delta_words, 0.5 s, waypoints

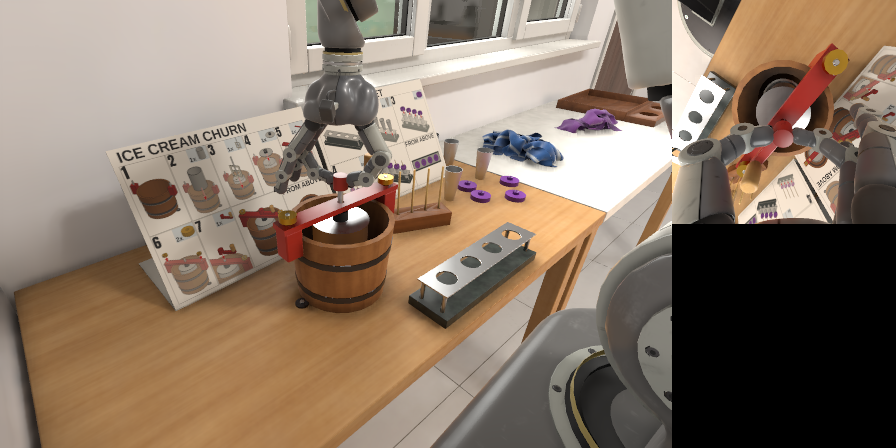R 5 284 596, -2 100 -7, -96 0 28, 19, tips 0 -24 157, 30 95 176, 0 19 159, -30 95 177. Camera 503, 0 52 85, 100 1 0

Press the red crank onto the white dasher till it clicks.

R down 14 away 1 tipaway 1 tipright 1 close 15t500510495i500500500m500484491r500501500
